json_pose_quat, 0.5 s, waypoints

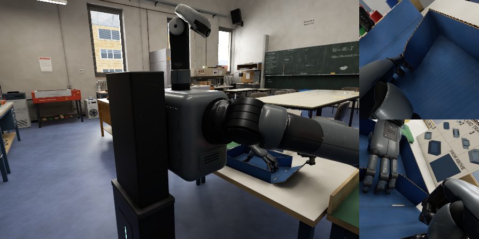R 635 -165 890, 2 6 -100, 57 82 6, 2, tips 16 21 108, 24 36 73, 6 44 75, -13 40 67. L 581 29 799, 1 -1 -100, -6 100 -1, 96, tips 17 37 106, 32 -130 106, 6 -131 107, -21 -131 104. Base. Camera -327 -503 1292, 58 79 -22, 80 -59 -2
{"right": {"position": [0.635, -0.165, 0.890], "rotation": [0.002, 0.302, 0.953, 0.031], "gripper": 0.002, "thumb": [0.016, 0.021, 0.108], "index": [0.024, 0.036, 0.073], "middle": [0.006, 0.044, 0.075], "ring": [-0.013, 0.040, 0.067]}, "left": {"position": [0.581, 0.029, 0.799], "rotation": [0.005, -0.031, 0.999, -0.007], "gripper": 0.096, "thumb": [0.017, 0.037, 0.106], "index": [0.032, -0.130, 0.106], "middle": [0.006, -0.131, 0.107], "ring": [-0.021, -0.131, 0.104]}, "base": [0.000, 0.000, 0.000]}

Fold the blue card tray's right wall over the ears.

{"right": {"position": [0.635, -0.136, 0.901], "rotation": [0.013, 0.300, 0.952, 0.064], "gripper": 0.001, "thumb": [0.018, 0.023, 0.107], "index": [0.024, 0.036, 0.072], "middle": [0.006, 0.044, 0.074], "ring": [-0.013, 0.040, 0.066]}, "left": {"position": [0.581, 0.031, 0.790], "rotation": [-0.001, -0.032, 0.999, 0.002], "thumb": [0.016, 0.034, 0.109], "middle": [0.006, -0.124, 0.112], "ring": [-0.020, -0.131, 0.104]}}
